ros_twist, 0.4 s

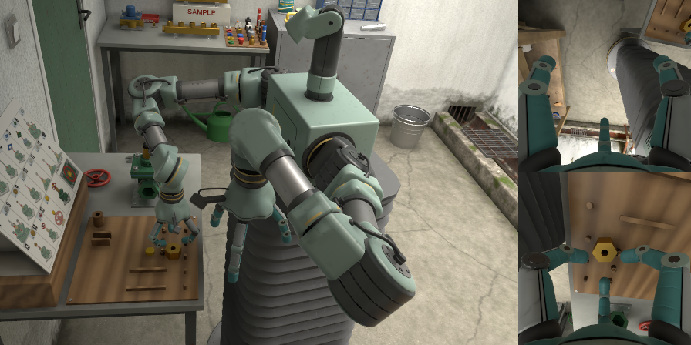R 365 -55 63, 0 0 -100, 86 -51 0, 50, tips 0 -33 133, 29 16 134, -28 16 134. L 278 299 366, 0 0 -100, 50 -87 0, 142, tips 0 82 147, 71 -41 147, -71 -41 147. Base. Camera 487 890 967, -29 -77 -57, -95 29 9

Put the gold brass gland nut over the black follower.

right_twist: {linear: {x: 0.001, y: -0.003, z: -0.056}, angular: {x: 0.00, y: 0.00, z: 0.00}}
right_gripper: {position: 0.050}
right_thumb: {thumb_x: 0.000, thumb_y: 0.000, thumb_z: 0.000}
right_index: {index_x: 0.000, index_y: 0.000, index_z: 0.000}
right_middle: {middle_x: 0.000, middle_y: 0.000, middle_z: 0.000}
left_twist: {linear: {x: 0.000, y: 0.000, z: 0.000}, angular: {x: 0.00, y: 0.00, z: 0.00}}
left_gripper: {position: 0.142}
left_thumb: {thumb_x: 0.000, thumb_y: 0.000, thumb_z: 0.000}
left_index: {index_x: 0.000, index_y: 0.000, index_z: 0.000}
left_middle: {middle_x: 0.000, middle_y: 0.000, middle_z: 0.000}
cmd_vel: {linear: {x: 0.000, y: 0.000}, angular: {z: 0.000}}
